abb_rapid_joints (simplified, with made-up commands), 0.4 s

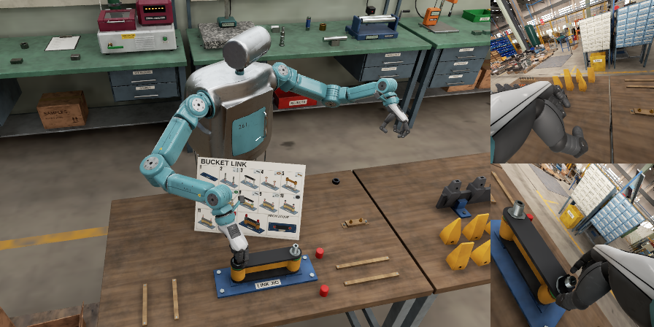R joints 50 62 -39 92 50 -66 34, 564 -445 137, 0 0 -100, 98 -22 0, 33, tips 15 14 125, 15 80 125, 7 43 74. L joints 56 48 -10 79 65 -81 19, 601 404 262, 8 -45 -89, -99 -14 -2, 28, tips 16 -17 107, 16 -77 107, 7 -43 74. Torso joints 306. Base. Camera 1117 -940 1118, -57 54 -62, 67 74 2
T_ROB_R: MoveAbsJ [49.8,62.3,-38.7,91.8,49.7,-66.0,34.4], v10, fine, tool0;
T_ROB_R: g_MoveTo 32.6;
T_ROB_R: Set_thumb [14.8,13.9,124.5];
T_ROB_R: Set_index [14.7,79.9,125.2];
T_ROB_R: Set_middle [6.6,43.1,73.9];
T_ROB_L: MoveAbsJ [55.6,48.0,-10.3,78.8,65.5,-80.5,18.8], v10, fine, tool0;
T_ROB_L: g_MoveTo 28.0;
T_ROB_L: Set_thumb [15.8,-17.1,106.5];
T_ROB_L: Set_index [16.1,-76.7,107.2];
T_ROB_L: Set_middle [6.6,-43.4,73.8];
Set_torso [306.4];
Set_base [0.0,0.0,0.0];

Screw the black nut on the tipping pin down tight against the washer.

T_ROB_R: MoveAbsJ [49.6,62.6,-38.7,89.2,55.1,-62.4,25.3], v30, fine, tool0;
T_ROB_R: g_MoveTo 25.0;
T_ROB_R: Set_thumb [14.8,18.9,124.5];
T_ROB_R: Set_index [14.7,74.7,125.2];
T_ROB_R: Set_middle [6.6,43.5,73.6];
T_ROB_L: g_MoveTo 28.5;
T_ROB_L: Set_thumb [15.9,-17.0,106.4];
T_ROB_L: Set_index [16.2,-76.6,107.2];
T_ROB_L: Set_middle [6.6,-43.5,73.9];
